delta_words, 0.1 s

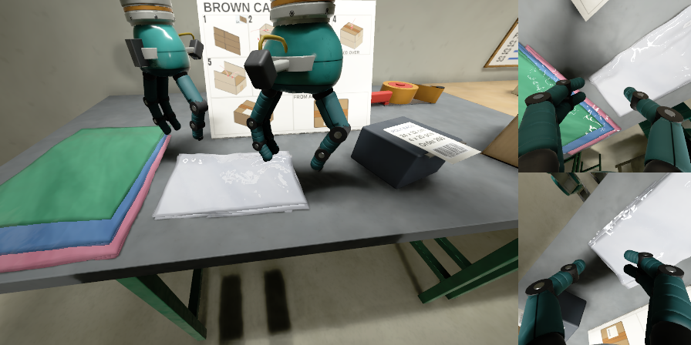R 49 151 219, 5 100 -7, -84 8 53, 55, tips 0 -37 145, 12 35 147, -12 36 147. L -140 154 309, 3 100 -8, 85 -7 -53, 55, tips 0 37 145, 12 -36 147, -12 -36 147. Base. Head -7 40. Camera 234, 0 65 76, 100 0 0

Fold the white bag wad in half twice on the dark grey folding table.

R left 1 near 15 tipaway 1 ccw 9 tipleft 1 open 1t500499500i500501500m500500500 L right 3 away 1 tipaway 1 ccw 9 tipleft 1 open 1t500500500i500500500m500500500 B500500500 E501500
